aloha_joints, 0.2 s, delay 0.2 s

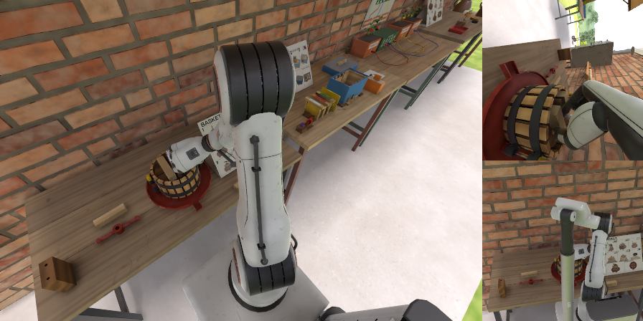R joints 25 19 129 63 63 145, 581 -29 188, 70 5 -72, -6 100 1, 11, tips 23 44 176, 23 89 178, 9 64 89, -14 61 79, -31 60 72. Torso joints 581. Base. Camera 1 109 862, 50 -39 -77, -62 -79 0
[0.442, 0.323, 2.247, 1.095, 1.108, 2.533, 0.08, 0.023, 0.044, 0.176, 0.023, 0.089, 0.178, 0.009, 0.064, 0.089, -0.014, 0.061, 0.079, -0.031, 0.060, 0.072, 0.581, 0.000, 0.000, 0.000]

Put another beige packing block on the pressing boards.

[0.442, 0.324, 2.247, 1.095, 1.108, 2.534, 0.12, 0.023, 0.040, 0.177, 0.024, 0.093, 0.178, 0.009, 0.064, 0.089, -0.014, 0.062, 0.079, -0.031, 0.060, 0.072, 0.581, 0.000, 0.000, 0.000]
